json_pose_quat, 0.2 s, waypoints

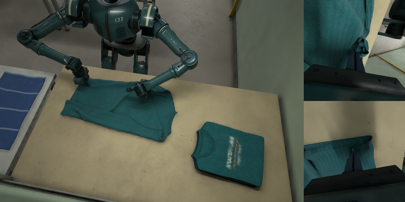R 341 -151 820, -3 0 -100, -100 2 3, 3. L 295 243 831, -58 1 -82, -82 0 58, 3. Base. Camera 964 414 1934, -47 -9 -88, -21 98 1
{"right": {"position": [0.341, -0.151, 0.820], "rotation": [0.011, 0.699, -0.715, -0.011], "gripper": 0.003}, "left": {"position": [0.295, 0.243, 0.831], "rotation": [0.212, 0.674, -0.674, -0.217], "gripper": 0.003}, "base": [0.000, 0.000, 0.000]}

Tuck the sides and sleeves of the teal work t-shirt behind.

{"right": {"position": [0.341, -0.152, 0.824], "gripper": 0.005}, "left": {"position": [0.299, 0.244, 0.840], "rotation": [0.207, 0.679, -0.670, -0.218], "gripper": 0.000}}
